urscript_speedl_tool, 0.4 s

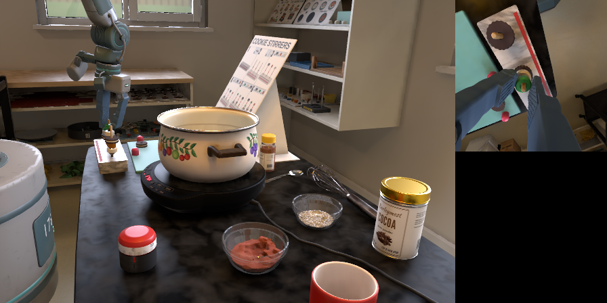R -343 288 1081, -14 99 5, -94 -15 31, 23. Base. Camera 397, 1 32 95, 100 -2 0

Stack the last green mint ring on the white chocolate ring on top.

speedl(in_tool([-0.001, -0.004, 0.020, 0.00, 0.00, 0.00]), a=5)
rq_move(201)
set_base([0.000, 0.000, 0.000])
